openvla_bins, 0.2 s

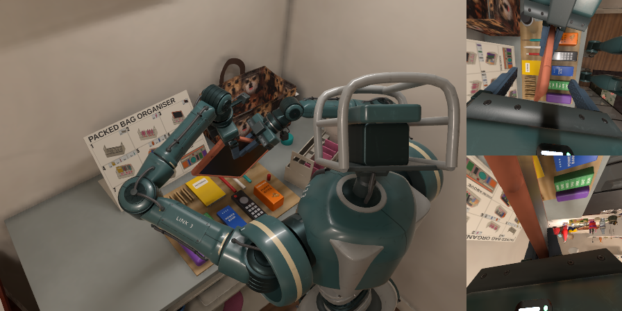R 23 -17 1186, -75 61 24, 47 75 -46, 14. L -18 -44 1098, 12 46 88, 46 76 -46, 102. Base. Camera 1102, 1 -70 -72

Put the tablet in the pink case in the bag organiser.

132 125 131 130 129 125 0 125 118 109 128 128 128 237 128 128 128
